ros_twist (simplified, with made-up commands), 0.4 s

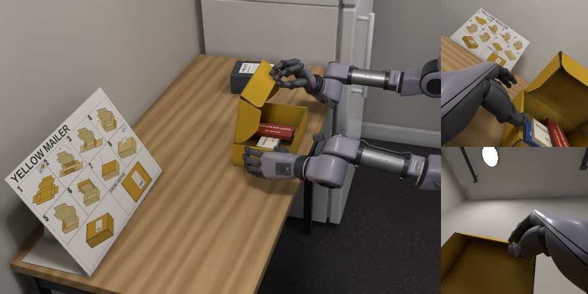R 591 -60 1044, 73 69 0, 1 0 100, 8, tips 15 38 124, 21 56 126, 5 65 129, -12 43 55, -28 40 51. L 571 156 940, 60 -74 -30, -80 -59 -14, 70, tips 15 -6 124, 25 -91 125, 5 -90 125, -15 -91 122, -37 -89 109. Base. Camera 200 1329 1809, 32 -76 -57, -94 -35 -7

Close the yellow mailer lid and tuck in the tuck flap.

right_twist: {linear: {x: -0.052, y: 0.000, z: 0.090}, angular: {x: 0.00, y: 0.69, z: 0.17}}
right_gripper: {position: 0.033}
right_thumb: {thumb_x: 0.001, thumb_y: -0.044, thumb_z: 0.001}
right_index: {index_x: 0.004, index_y: 0.040, index_z: 0.000}
right_middle: {middle_x: 0.000, middle_y: 0.031, middle_z: -0.009}
right_ring: {ring_x: 0.000, ring_y: -0.003, ring_z: 0.015}
right_little: {little_x: 0.000, little_y: -0.003, little_z: 0.010}
left_twist: {linear: {x: 0.000, y: 0.000, z: 0.000}, angular: {x: 0.00, y: 0.00, z: 0.00}}
left_gripper: {position: 0.083}
left_thumb: {thumb_x: -0.001, thumb_y: 0.005, thumb_z: -0.002}
left_index: {index_x: 0.000, index_y: 0.000, index_z: 0.000}
left_middle: {middle_x: 0.000, middle_y: 0.000, middle_z: 0.000}
left_ring: {ring_x: 0.000, ring_y: 0.000, ring_z: 0.000}
left_little: {little_x: 0.000, little_y: 0.000, little_z: 0.000}
cmd_vel: {linear: {x: 0.000, y: 0.000}, angular: {z: 0.000}}
